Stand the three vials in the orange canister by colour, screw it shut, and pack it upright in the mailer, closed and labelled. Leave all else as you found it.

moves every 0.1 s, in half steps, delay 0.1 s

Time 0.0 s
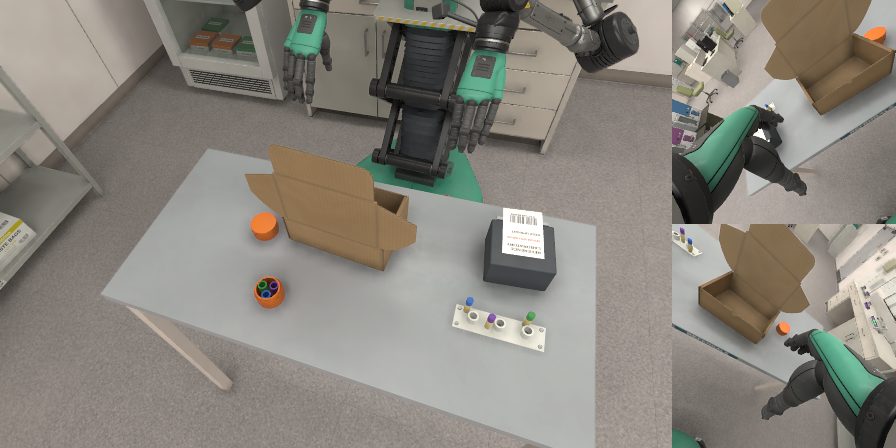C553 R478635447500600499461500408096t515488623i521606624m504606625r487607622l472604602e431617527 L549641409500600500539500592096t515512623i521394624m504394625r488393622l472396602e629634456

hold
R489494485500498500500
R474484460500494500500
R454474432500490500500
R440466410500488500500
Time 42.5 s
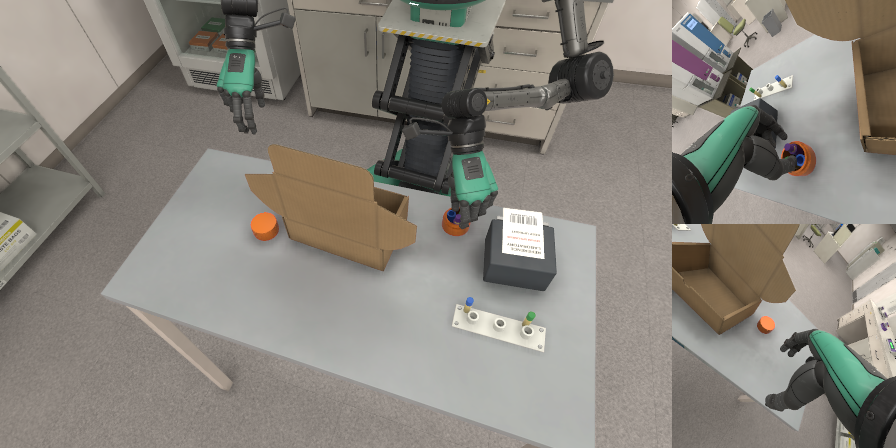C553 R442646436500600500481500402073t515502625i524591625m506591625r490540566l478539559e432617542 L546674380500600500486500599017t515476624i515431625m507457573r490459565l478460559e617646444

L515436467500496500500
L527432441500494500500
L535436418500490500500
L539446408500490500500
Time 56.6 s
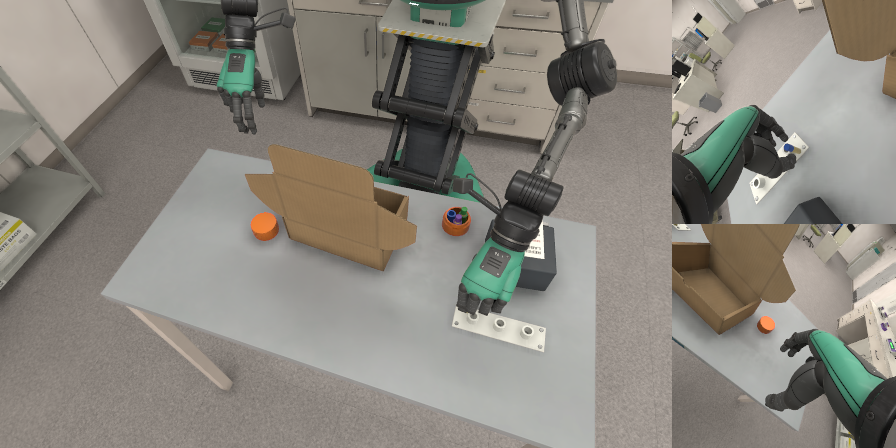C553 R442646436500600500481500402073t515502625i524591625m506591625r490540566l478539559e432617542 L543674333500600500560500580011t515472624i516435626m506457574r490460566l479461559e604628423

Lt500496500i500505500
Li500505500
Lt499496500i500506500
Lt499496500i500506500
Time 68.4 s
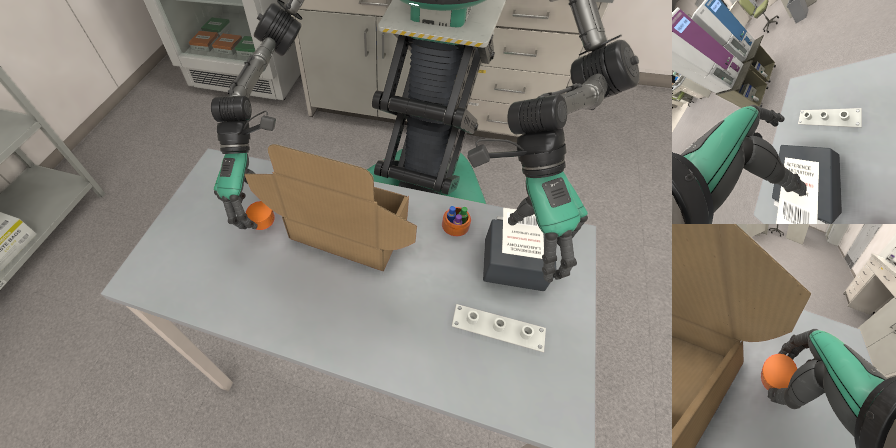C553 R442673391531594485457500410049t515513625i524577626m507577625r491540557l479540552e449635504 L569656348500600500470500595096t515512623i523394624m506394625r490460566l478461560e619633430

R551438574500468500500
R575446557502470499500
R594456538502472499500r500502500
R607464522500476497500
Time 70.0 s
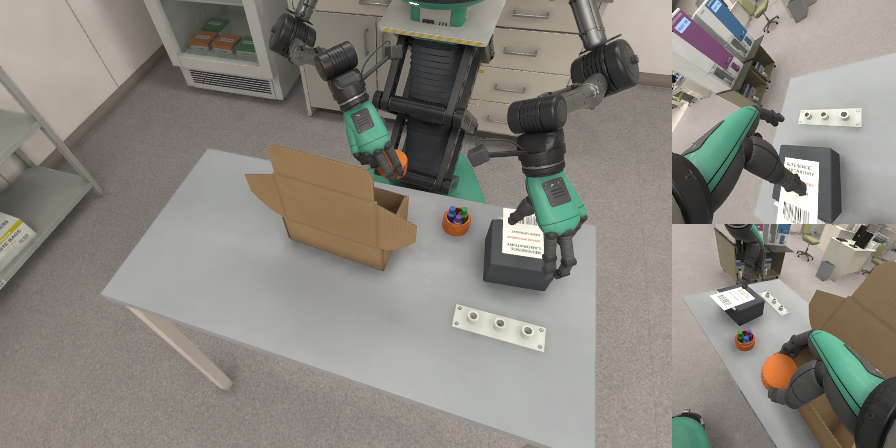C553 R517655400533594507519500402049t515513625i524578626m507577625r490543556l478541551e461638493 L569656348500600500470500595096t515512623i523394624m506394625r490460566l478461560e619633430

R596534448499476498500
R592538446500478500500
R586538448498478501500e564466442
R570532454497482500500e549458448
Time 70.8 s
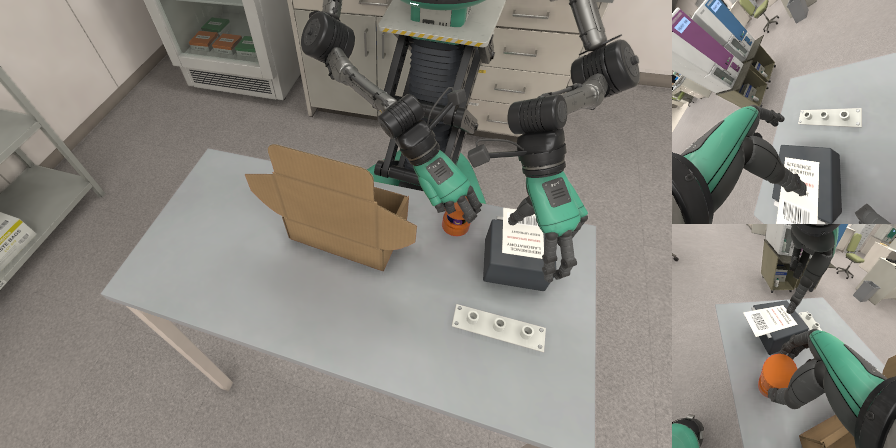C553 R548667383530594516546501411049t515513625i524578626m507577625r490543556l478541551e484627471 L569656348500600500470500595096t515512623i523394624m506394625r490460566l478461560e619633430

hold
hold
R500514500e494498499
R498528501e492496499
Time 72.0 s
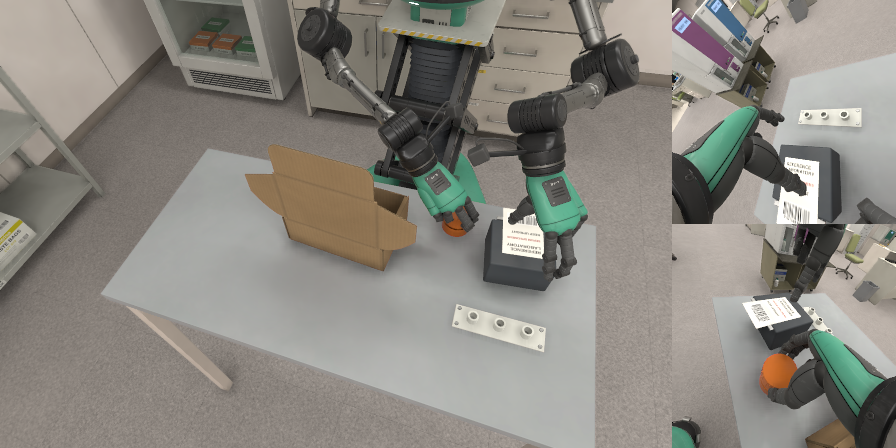C553 R548674383531594515545499411049t516513625i524578626m507577625r490543556l478541551e482625471 L569656348500600500470500595096t515512623i523394624m506394625r490460566l478461560e619633430

R498506501500514500500e485500503
R497506502500528500500e472498505
R496508505501544502500
R496508505501552502500
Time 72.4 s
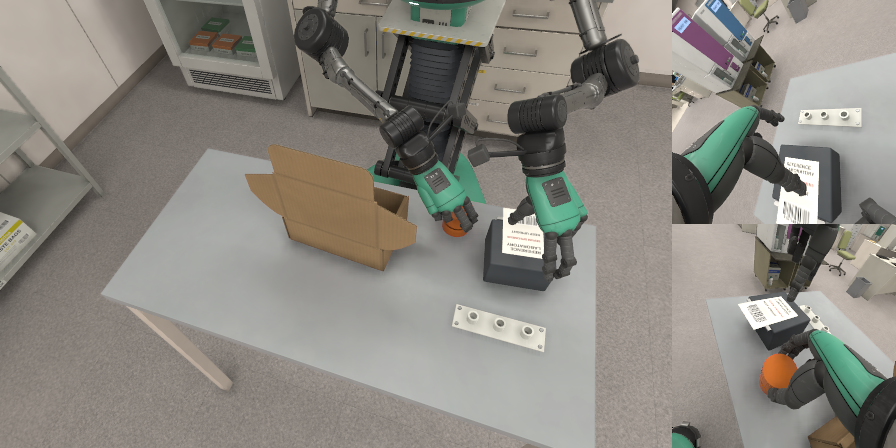C553 R548674383532594512538499407049t516513625i524578626m507577625r490543556l478541551e479625471 L569656348500600500470500595096t515512623i523394624m506394625r490460566l478461560e619633430

R499508506500558500500
R499508506500558500500
R500508507500560500500
R500508507503560500500
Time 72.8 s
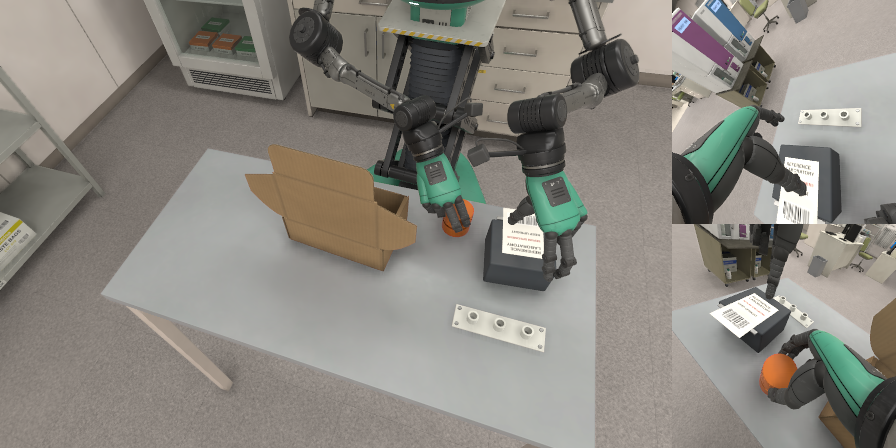C553 R547674383534594500501499400049t516513624i524578626m507577625r490543556l478541551e477629475 L569656348500600500470500595096t515512623i523394624m506394625r490460566l478461560e619633430

R500508507503560500500e527514500
R501506504501558502500e525496490
R501506504498550501500e520484483
R501506504500540500500e520482483
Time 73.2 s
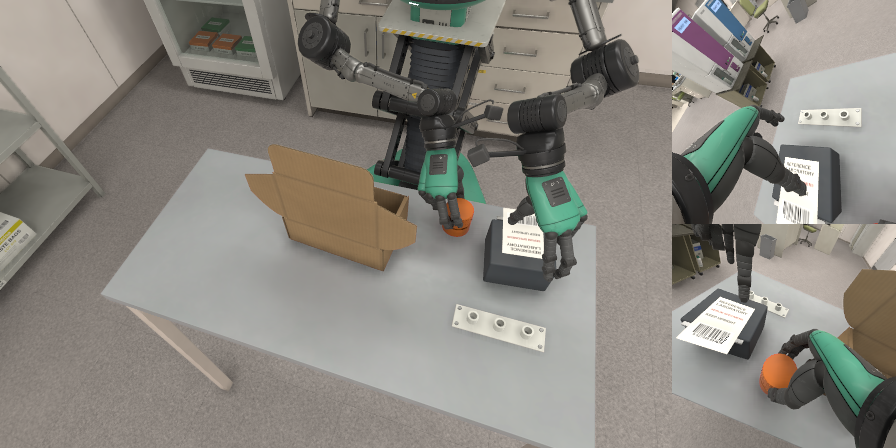C553 R547674383532594487462500407049t516513624i524578626m507577625r490543556l478541551e481631475 L569656348500600500470500595096t515512623i523394624m506394625r490460566l478461560e619633430

R500506503500524500500
hold
R498506501501504502500
hold
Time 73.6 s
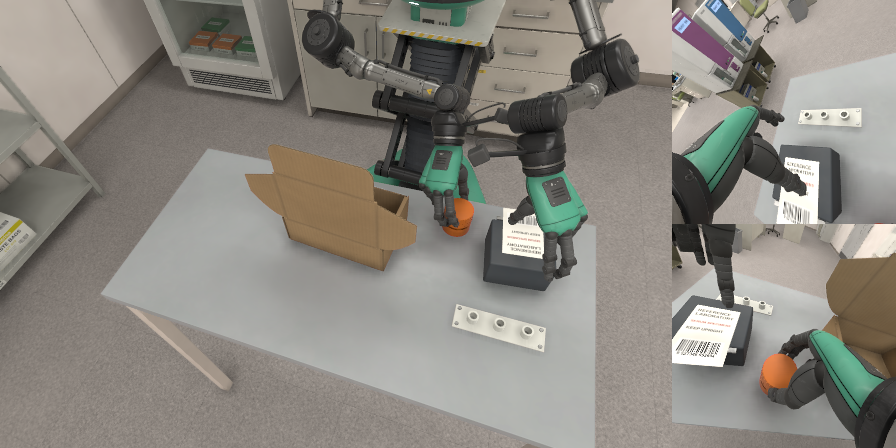C553 R547674384529594480446499416049t516513624i524578626m507577625r490543556l478541551e484629473 L569656348500600500470500595096t515512623i523394624m506394625r490460566l478461560e619633430

hold
hold
Rt501520497i499489498m499490498 Lt500495501i501505501m500506500
Rt500499500i500499500m500499500 Lt500489501i501511501m500511500
Ri500501500m500501500 Lt500487501i500512501m500512500
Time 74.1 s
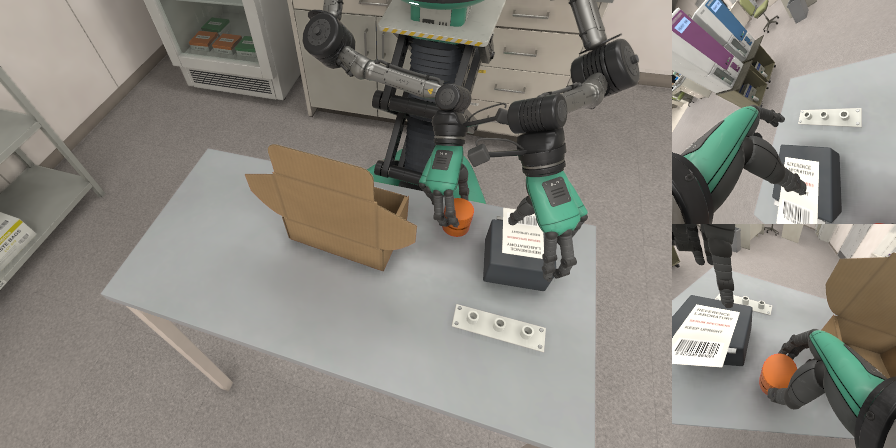C553 R547674384529594481445499416050t516512624i524578626m506577625r490543556l478541551e484629473 L569656348500600500470500595096t515510624i524397625m506396625r490460566l478461560e619633430

Rt500499500i500502500m500502500 Lt500494500i500510500m500511500
Rt500499500i500502500m500502500 Lt500495500i500505500m500505500
Rt500498500i500503500m500503500 Li500501500m500501500l501500500
Rt499493500i499508500m500508500r500499502l500500502 Lt500491501i500502501m500502500r500500499l501500499
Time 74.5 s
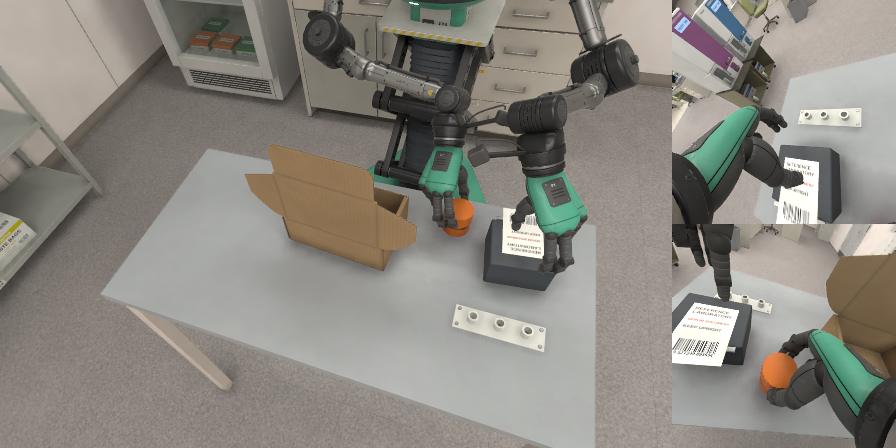C553 R547675384529594481445500416055t516509624i525580626m506579625r490543556l478541551e484629473 L569656348500600500470500595076t515499624i524409625m506408625r490460566l478461560e619633430

Rt499492500i499510500m500511500r500497504l500499503 Lt500498500i500501500r500500501l501500500
Rt499494500r500498506l501498506 Lt500496500i500502500r500499500
Rt500498500r500499503l500499503 Lt500494500i500504500m500503500r500499498l500500498
Rt500501500m500501500r500500502 Lt500502500i500500499m500499500r499500500l500501500
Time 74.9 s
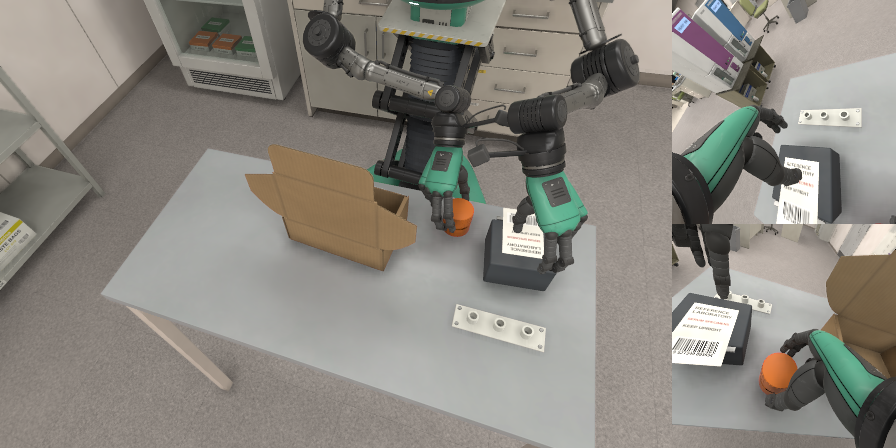C553 R547675384529594481445500416073t515502625i524590626m507590625r490540561l479540555e484629473 L569656348500600500470500595069t515494625i524410626m506410625r490460566l479461560e619633430

Rr500500502l500500502 Li500499500m500499500r500500501
Ll500500501
Rr500500502 Li500499500
R497484502r500500502l500500502e487486492
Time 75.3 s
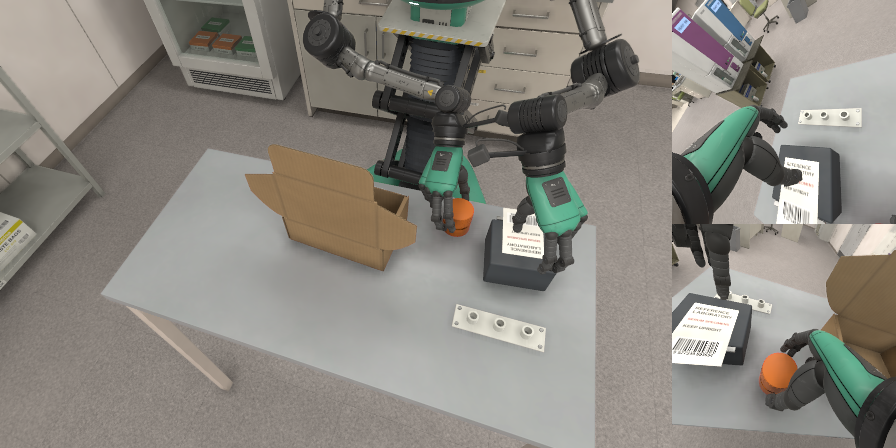C553 R547675384529594481445500416072t515503625i524590626m507590625r490540563l478540557e484629473 L569656348500600500470500595071t515496625i524410626m506410625r490460566l479461560e619633430

R487460507r500500502e468470486
R470434517502494503500r500500502e450464489 L491498511500506500500
R451422531504488509500e434464501 L479496532500518500500
R432422542505482514500e422466512 L465498557500534500500
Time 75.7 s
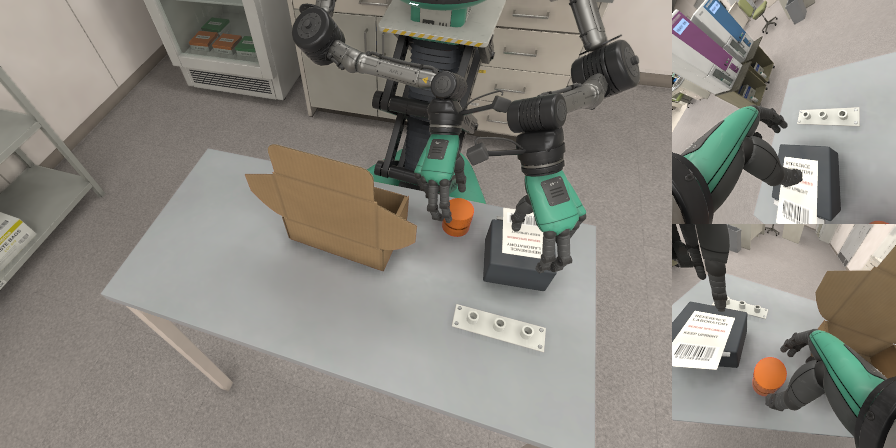C553 R543666386528594482447499415072t515503625i524590626m507590625r490540566l478540559e479624471 L568656349500600500472500596072t515496625i524410625m506410625r490460566l479461560e619633430

R416432551507480517500l501499501e412468522 L453500576500546500500
R405446553509480516500e412482536 L446504583500552500500
R398458554509482516500 L443510585501556502500
R393468553508484514500 L446516583501556502500
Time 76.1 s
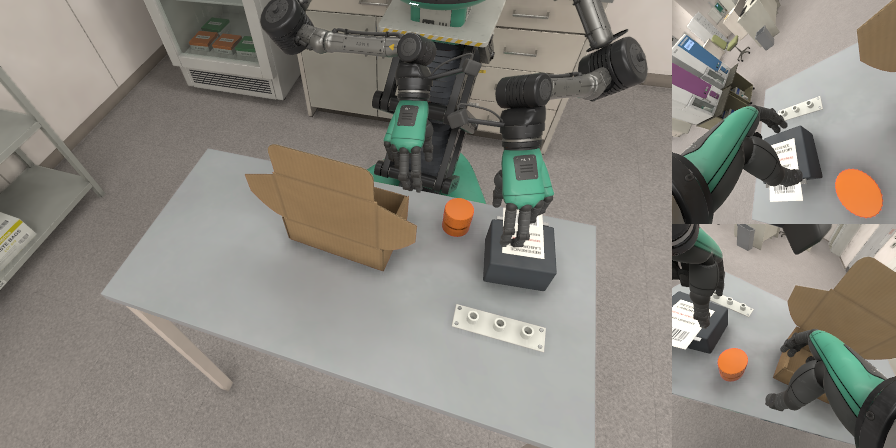C553 R527654396519598489459498409072t515503625i524590626m507590625r490540566l479539560e462619476 L559656364500600499503501600072t515497625i524410625m506410625r490460566l479461560e625635435

R391474554505484514500 L450522581503554500500
R389480555507484513500 L458524572503546500500
R389484555507486513500e422470581 L465524557501536502500
R388486553505486511500e429468586 L478516538501522502500
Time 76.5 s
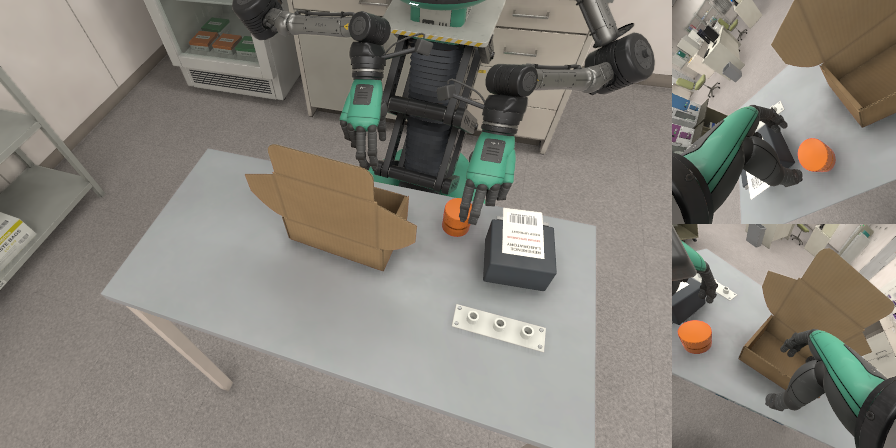C553 R505649407511599494469498405072t515503625i524590626m507590625r490540566l479539560e445616489 L549661379500600500537500593072t515497625i524410625m506410625r490460566l479461560e631636440

R388486553505486511500e435464591 L490508517500510500500
R393492553505488511500e445468591
R397490549504490509500e455466589
R412494542503492508500
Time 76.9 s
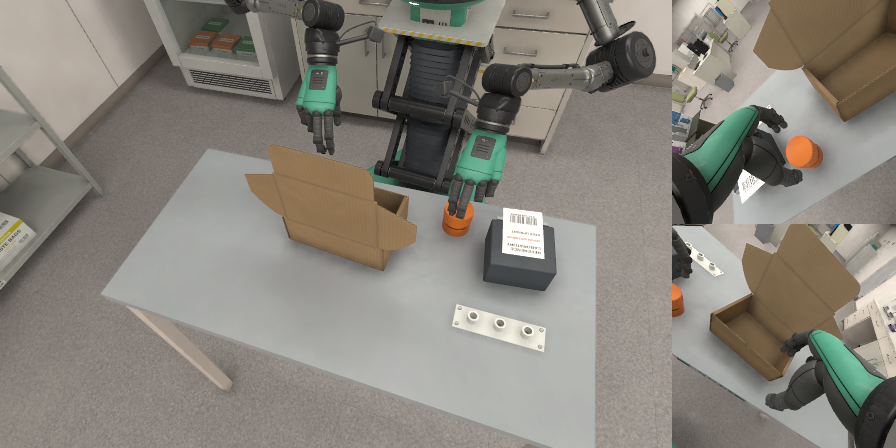C553 R483647418503600498477499403072t515503625i524590626m507590625r490540566l479539560e432609507 L547662382500600500544500590072t515497625i524410625m506410625r490460566l479461560e632636442

R430494533504494505500
R456496522502496503500
hold
R497500502
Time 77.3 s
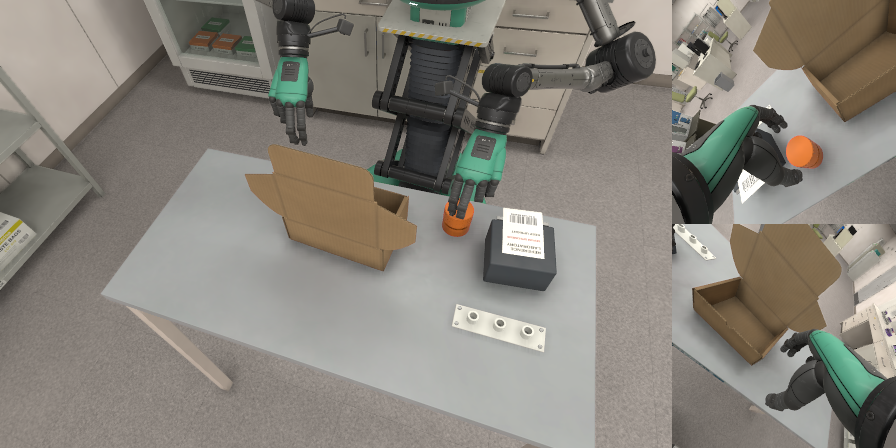C553 R470646425500600500481500402072t515503625i524590626m507590625r490540566l479539560e427604520 L547662382500600500544500590072t515497625i524410625m506410625r490460566l479461560e632637442

hold
hold
L497518500
L496536498
L497548500
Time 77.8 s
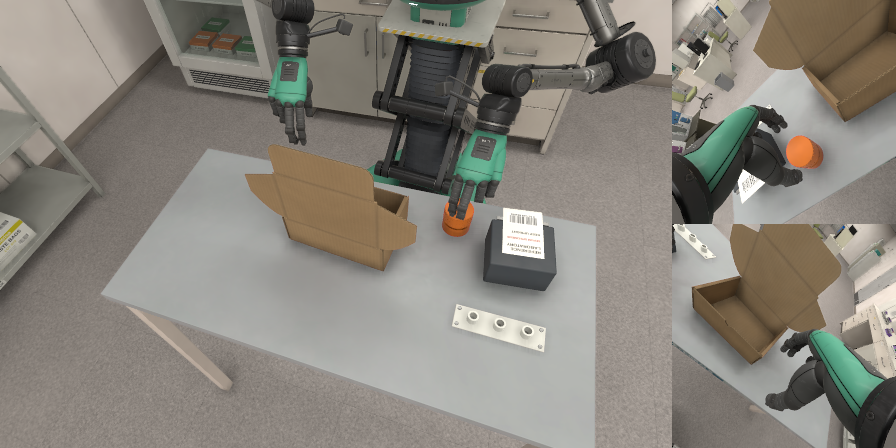C553 R470646425500600500481500402072t515503625i524590626m507590625r490540566l479539560e427604521 L547663382500600500544500590072t515497625i524410625m506410625r490460566l479461559e632637442

L497542500
L498534501
L500524500
L500514500
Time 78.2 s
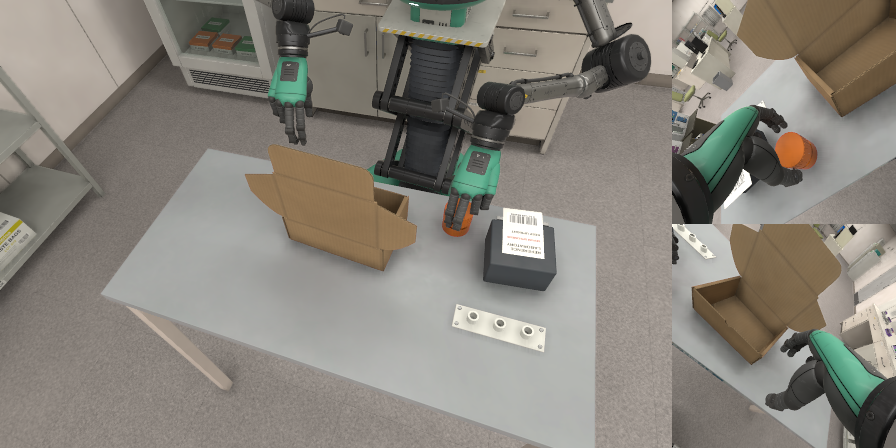C553 R470646424500600500481500402072t515503625i524590626m507590625r490540566l479539560e427604521 L547672382500600500544500590072t515497625i524410625m506410625r490460566l479461559e632639444

hold
hold
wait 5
Lt500496500i500506500m500505500
hold
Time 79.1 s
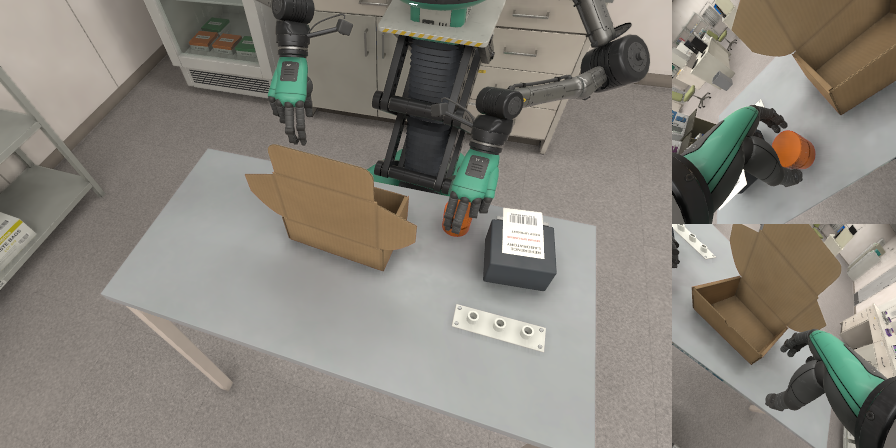C553 R470646425500600500481500402072t515503625i524590626m507590625r490540566l479539560e427604521 L547674382500600500544500590072t515497625i524410625m506410625r490460566l479461559e632639445

Lm500505500
Lt500496500i500505500m500505500
Lt500496500i500505500m500505500
Li500505500m500505500
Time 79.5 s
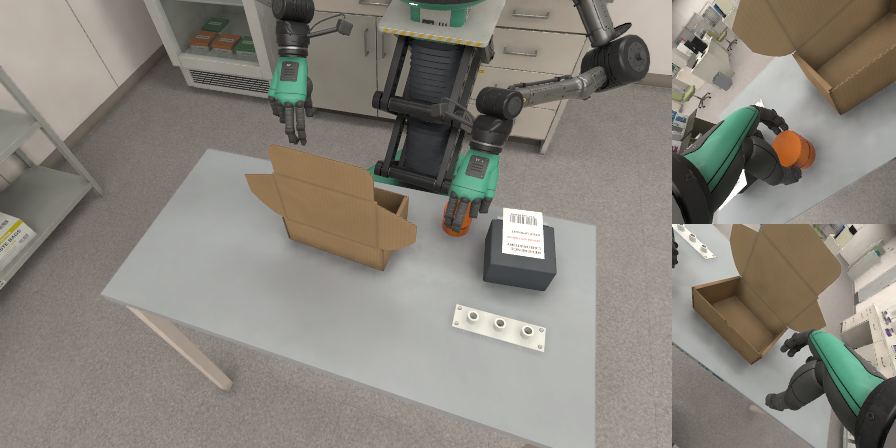C553 R470646425500600500481500402072t515503625i524590626m507590625r490540566l479539560e427604521 L547674382500600500544500590062t515493625i524416625m506415625r490460566l479461559e632639445

Lt500496500i500505500m500505500
Lt500496500i500505500m500505500
Lt500501500i500500501m500505500
Lt500499500i500501500m500501500
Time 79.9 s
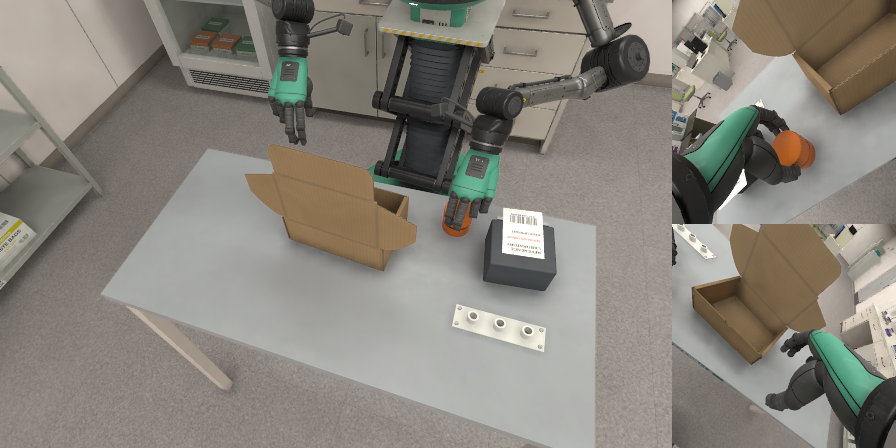C553 R470646425500600500481500402072t515503625i524590626m507590625r490540566l479539560e427604521 L547674382500600500544500590053t515490625i524422625m506422626r490460566l479461559e632639445

Lt501485498i499507499m500506498r500500498l500500499
Lt502469494i499514497m500512496r500500497l500500497
Lt503461490i498518496m500517494l501500497
Li498518496r500500497
Lt503462490i498521496m499520494r500500497l501499498
Ll501500498
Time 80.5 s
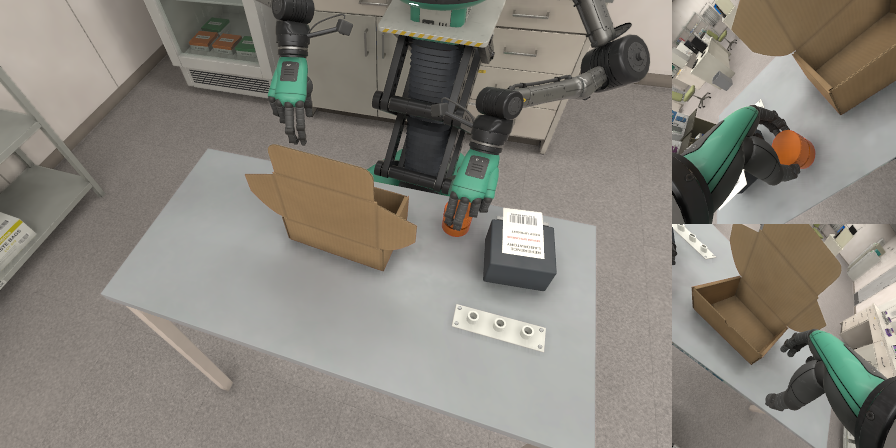C553 R470646424500600500481500402072t515503625i524590626m507590625r490540566l479539560e427604521 L547674382500600500544500590049t516487624i524422625m506423625r490460563l479461557e632639445

Lr500500497l500500498
Lm500519494r500500497l500500498
L500500500
L501504502t502461489r500499497l500499498
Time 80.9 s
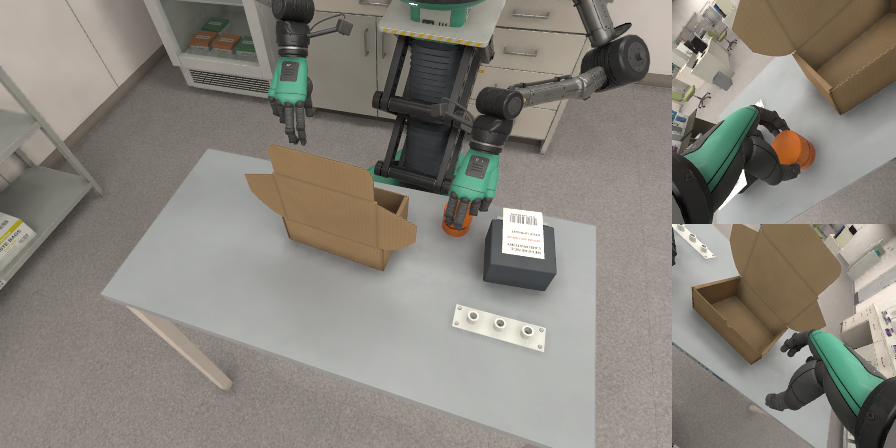C553 R470646424500600500481500402072t515503625i524590626m507590625r490540566l479539560e427604521 L547674382500600500544500590049t516487624i524423625m505423625r490460559l479460554e632639445

L501506502500514500500
L498506501502540499500
L498508501503568500500r499499499l500499499
L500508503503592500500
